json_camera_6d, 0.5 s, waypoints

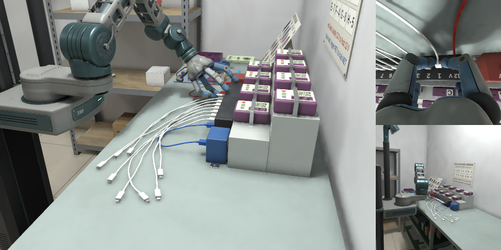R 116 -122 1226, 63 78 4, 76 -63 19, 85, tips 0 -22 156, 19 0 156, 0 83 157, -87 0 158. Base. Camera 1276, -1 -90 -44
{"arm": {"position": [0.116, -0.122, 1.226], "rotation": [-0.176, 0.088, 0.980, 0.757, -0.625, 0.192], "gripper": 0.085, "thumb": [0.000, -0.022, 0.156], "index": [0.019, 0.000, 0.156], "middle": [0.000, 0.083, 0.157], "ring": [-0.087, 0.000, 0.158]}, "base": [0.000, 0.000, 0.000]}

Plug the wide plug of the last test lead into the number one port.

{"arm": {"position": [0.122, -0.122, 1.225], "rotation": [-0.176, 0.088, 0.980, 0.757, -0.625, 0.192], "gripper": 0.070, "thumb": [0.000, -0.009, 0.151], "index": [0.001, 0.000, 0.146], "middle": [0.000, 0.083, 0.157], "ring": [-0.087, 0.000, 0.158]}, "base": [0.000, 0.000, 0.000]}
